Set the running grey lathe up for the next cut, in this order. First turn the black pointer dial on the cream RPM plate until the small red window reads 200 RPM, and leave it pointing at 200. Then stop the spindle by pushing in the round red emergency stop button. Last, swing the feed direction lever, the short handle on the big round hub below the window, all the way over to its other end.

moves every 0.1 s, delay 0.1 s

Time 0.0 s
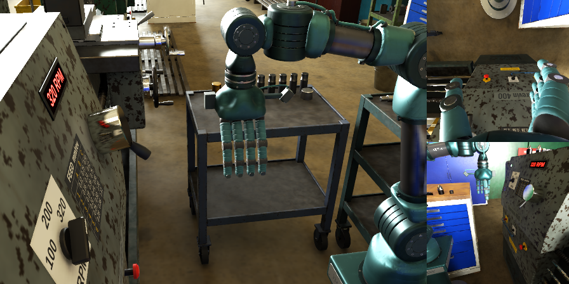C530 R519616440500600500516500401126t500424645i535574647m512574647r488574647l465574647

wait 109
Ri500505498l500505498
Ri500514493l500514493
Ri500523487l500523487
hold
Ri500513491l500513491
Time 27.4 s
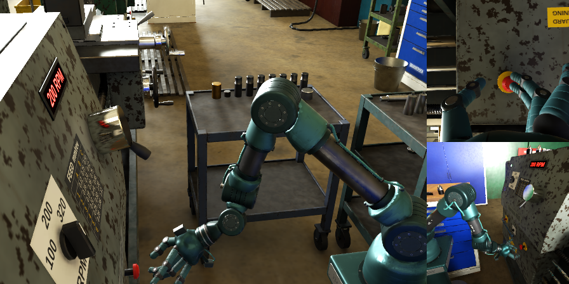C530 R468722463414550486516500401044t500468644i535602629m512530647r488530646l465602629

hold
hold
hold
hold
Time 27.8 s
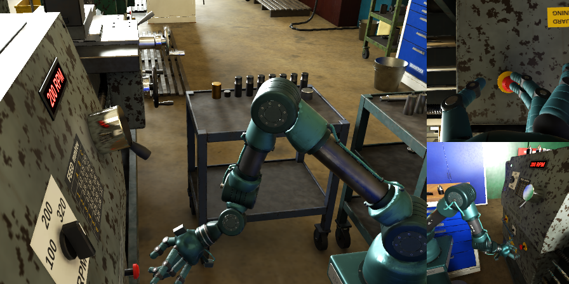C530 R468722463414550486516500401044t500468644i535602629m512530647r488530646l465602629

hold
hold
hold
hold
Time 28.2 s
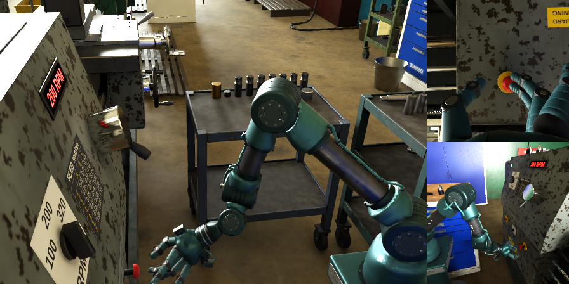C530 R468722463414550486516500401044t500468644i535602629m512530647r488530646l465602629

hold
hold
hold
hold
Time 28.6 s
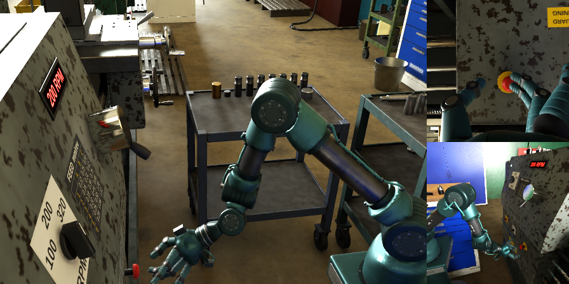C530 R468722463414550486516500401044t500468644i535602629m512530647r488530646l465602629

hold
hold
hold
hold
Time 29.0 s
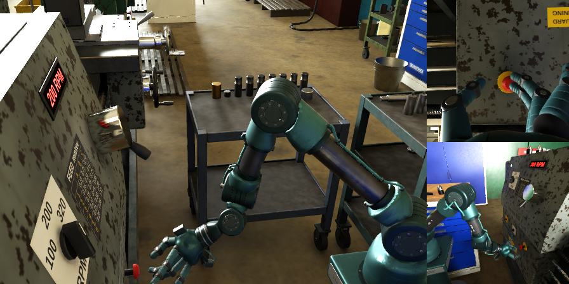C530 R468722463414550486516500401044t500468644i535602629m512530647r488530646l465602629

hold
hold
hold
hold
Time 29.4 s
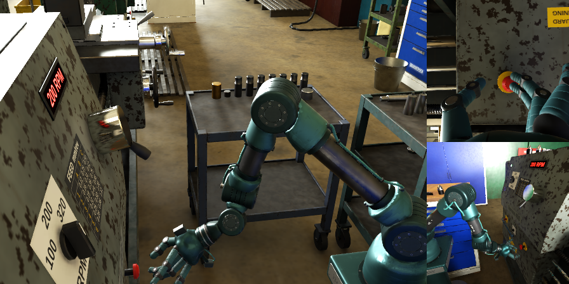C530 R468722463414550486516500401044t500468644i535602629m512530647r488530646l465602629

hold
hold
hold
hold
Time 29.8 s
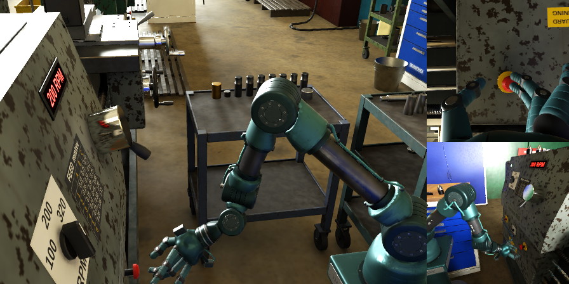C530 R468722463414550486516500401044t500468644i535602629m512530647r488530646l465602629

hold
hold
hold
hold
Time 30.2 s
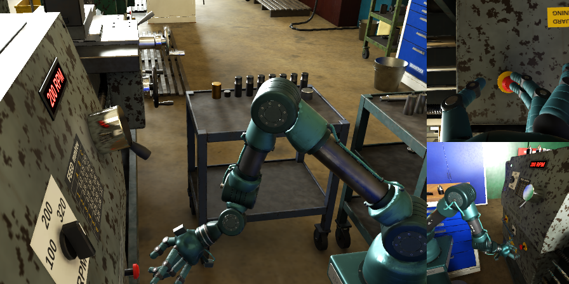C530 R468722463414550486516500401044t500468644i535602629m512530647r488530646l465602629

hold
hold
hold
hold
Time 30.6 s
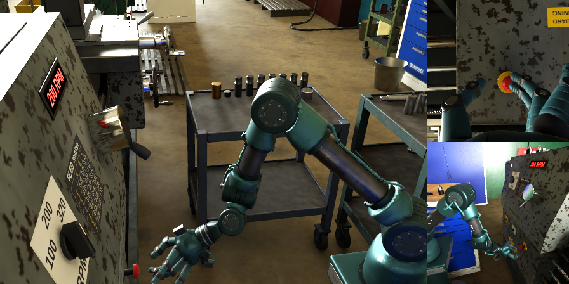C530 R468722463414550486516500401044t500468644i535602629m512530647r488530646l465602629

hold
hold
hold
hold
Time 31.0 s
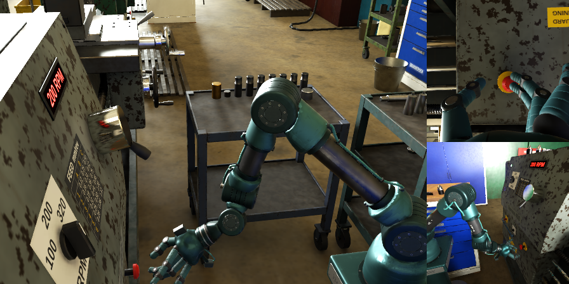C530 R468722463414550486516500401044t500468644i535602629m512530647r488530646l465602629

hold
hold
hold
hold
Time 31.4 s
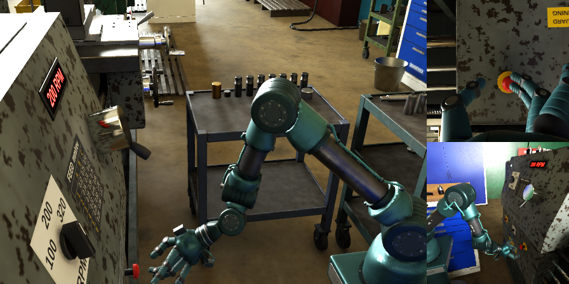C530 R468722463414550486516500401044t500468644i535602629m512530647r488530646l465602629

hold
hold
hold
hold
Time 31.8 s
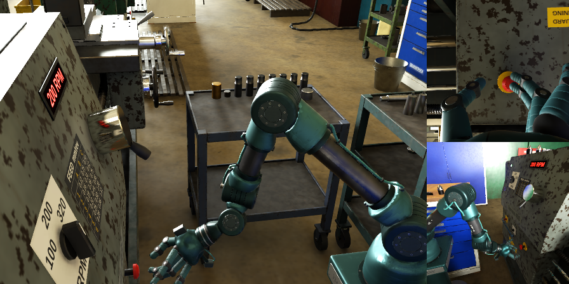C530 R468722463414550486516500401044t500468644i535602629m512530647r488530646l465602629

hold
hold
hold
hold
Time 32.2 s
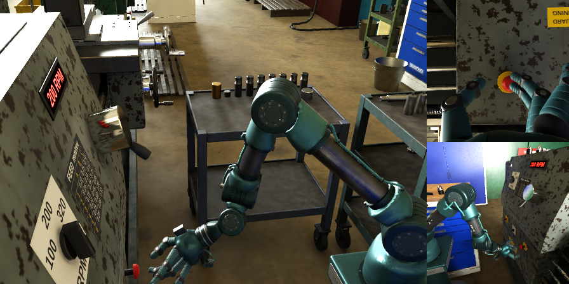C530 R468722463414550486516500401044t500468644i535602629m512530647r488530646l465602629

hold
hold
hold
hold
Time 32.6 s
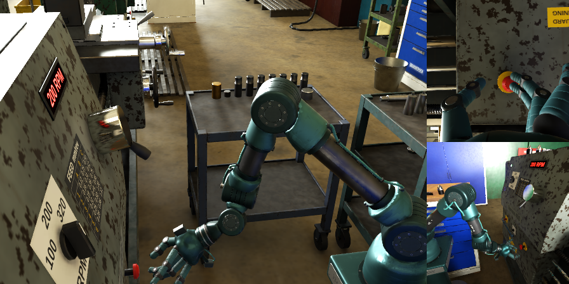C530 R468722463414550486516500401044t500468644i535602629m512530647r488530646l465602629

hold
R493500499
R486500498
R483500497
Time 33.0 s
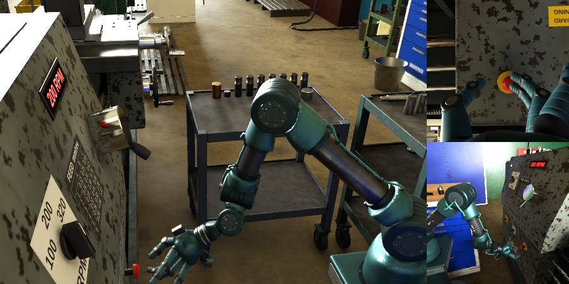C530 R465722463414550486516500401044t500468644i535602629m512530647r488530646l465602629

R485500498
R488500498
R491500499
R495500499
